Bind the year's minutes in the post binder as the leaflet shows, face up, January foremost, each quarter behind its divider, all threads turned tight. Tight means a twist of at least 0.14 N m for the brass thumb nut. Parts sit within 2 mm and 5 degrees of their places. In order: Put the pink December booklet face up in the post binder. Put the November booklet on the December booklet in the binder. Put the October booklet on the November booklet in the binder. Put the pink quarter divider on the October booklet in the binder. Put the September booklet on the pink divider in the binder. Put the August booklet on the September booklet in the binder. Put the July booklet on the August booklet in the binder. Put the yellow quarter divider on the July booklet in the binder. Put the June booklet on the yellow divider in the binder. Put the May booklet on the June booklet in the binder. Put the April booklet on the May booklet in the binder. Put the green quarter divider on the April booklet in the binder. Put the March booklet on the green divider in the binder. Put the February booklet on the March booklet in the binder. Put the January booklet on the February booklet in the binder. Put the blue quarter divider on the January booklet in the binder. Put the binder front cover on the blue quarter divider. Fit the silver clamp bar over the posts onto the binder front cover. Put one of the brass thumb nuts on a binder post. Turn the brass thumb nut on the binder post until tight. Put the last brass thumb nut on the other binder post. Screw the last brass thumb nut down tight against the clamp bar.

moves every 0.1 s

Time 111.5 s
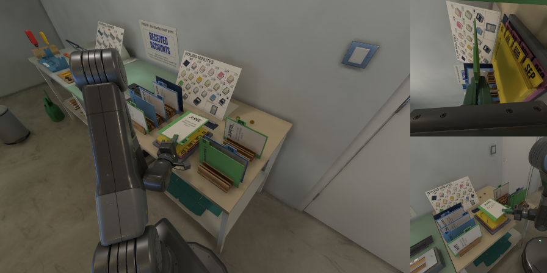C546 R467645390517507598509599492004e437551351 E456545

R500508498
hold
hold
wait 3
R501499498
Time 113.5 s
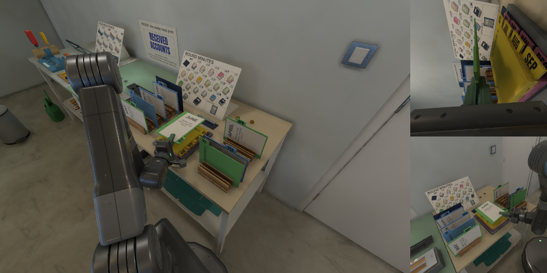C546 R463647394517507598509599492004e433554352 E456545

R500505499
R500504498
R500502498
hold
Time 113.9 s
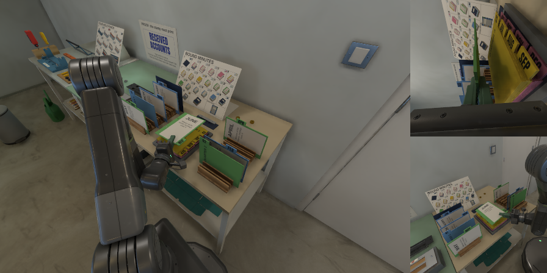C546 R463649394517506598509599492004e432556354 E456545

hold
hold
R501503499
R501507499
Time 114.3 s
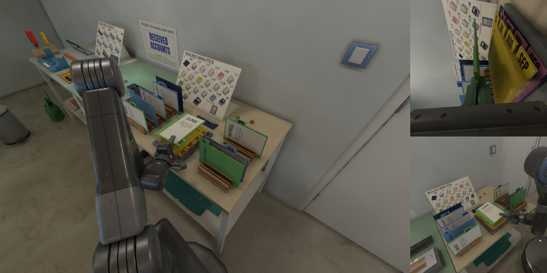C546 R463650394516506598509599493004e432557354 E456545

R500512499
R500513499
R500511498
R500508499500500500510
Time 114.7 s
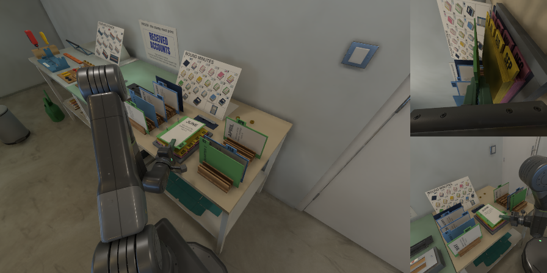C546 R463656394516507598509599492004e431563358 E456545

R500504499500500500509
hold
hold
R501499498
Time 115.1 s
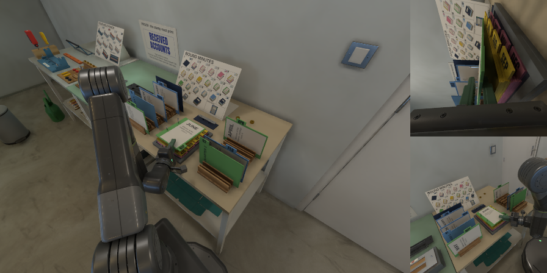C546 R463656394516507598509599492013e431565359 E456545

R501499494
R502498488
R504498479
R507498470
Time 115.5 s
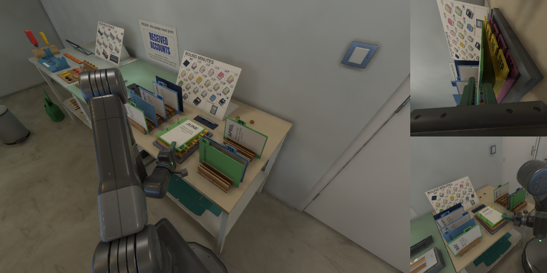C546 R464656388516507598509599492013e430566359 E456545

R508498467
R507495468
R505487475
R503477484501499499506
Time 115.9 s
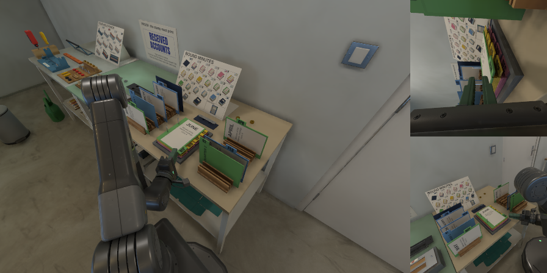C546 R467652376516507598510599492013e427572361 E456545

R498467494501497496500
R493460503501494492500
R484457511502488486500
R477458517503484481500
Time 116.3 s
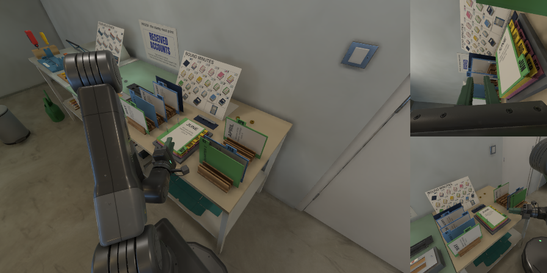C546 R462636379505503600525597496019e433552351 E456545

R470464524503479475500
R464472529503476471500
R463484533503474469500
R463495535503473469500
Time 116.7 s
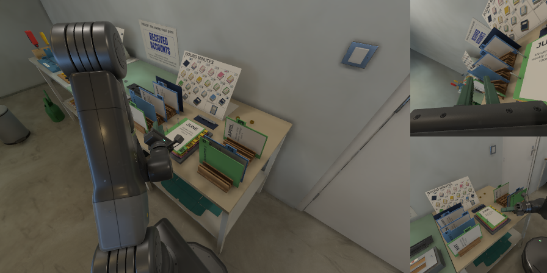C546 R447626392472504596561578515019e446534337 E456545

R465501535503473469500
R466502534503473468500
R468503533503473468500
R470504531502473468500
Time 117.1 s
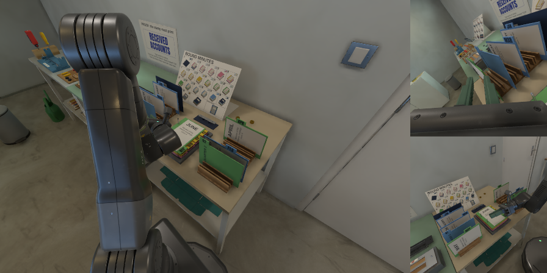C546 R433627407442520579578544546019e455530332 E456545

R476507526502474469500
R484509521503476471500
R494512515502480475500
R501515510501483479500
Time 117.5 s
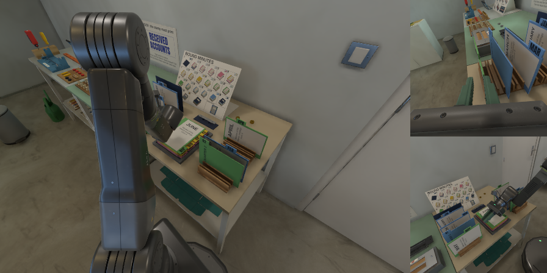C546 R427632415432543560570512571019e459530332 E456545

R504516505501488486500
R504514503501493492500
R502510501500497496500
R500506500
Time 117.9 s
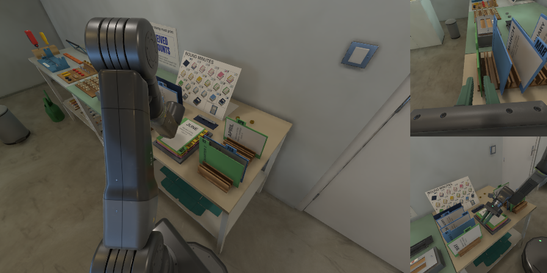C546 R429637417432550554563504577019e462532335 E456545

hold
hold
hold
R494503503
R488508508
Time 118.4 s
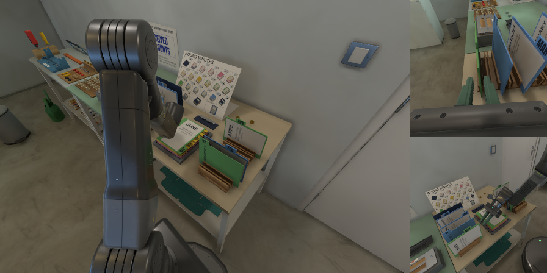C546 R427639418432550553564504577019e462533336 E456545

R482513513
R480515515
R482512513
R487508509501500500482
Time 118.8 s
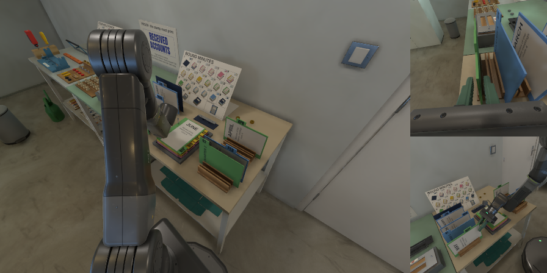C546 R420644424432550553563504577019e457539342 E456545

R493503504
hold
hold
hold
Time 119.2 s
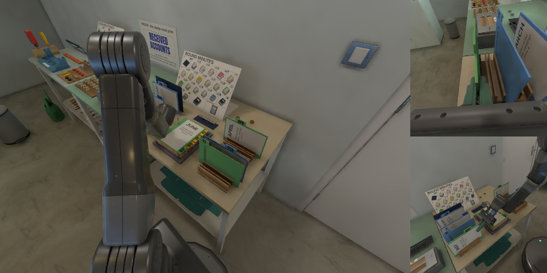C546 R418645425432550554563503577004e455540344 E456545

hold
hold
R500494498
R500486499
R501468499
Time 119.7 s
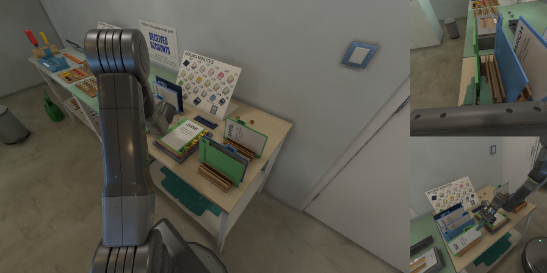C546 R418641425432550554563503577004e456538342 E456545

R501451500
R502439500
R502435501
R502434500
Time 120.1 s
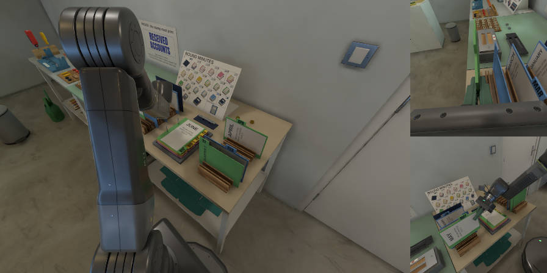C546 R419616426432550554563503577004e458528328 E456545

R503436499
R507447496500501502500
R511462493500503504500
R516481488500507509500
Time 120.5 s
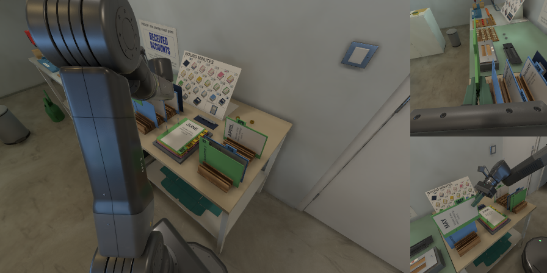C546 R423596424432548556566506575004e461521316 E456545

R521496483499511514500
R526506479498516520500
R529508476498520525500
R530510474498524528500
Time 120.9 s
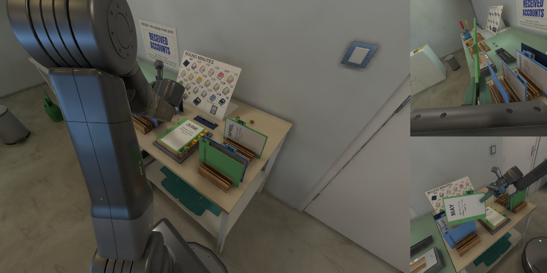C546 R434599415436528571576531556004e462518310 E456545

R530510474497526530500
R528510476497526531500
R526511477497526531500
R525516479497526531500
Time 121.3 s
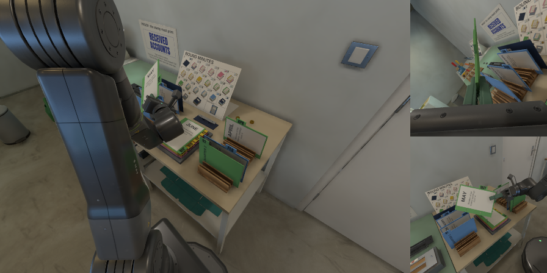C546 R447603405460508591570567525004e458518310 E456545

R524522480497526531500
R523529482497526531500
R522533483497526530500
R522536483497524528500
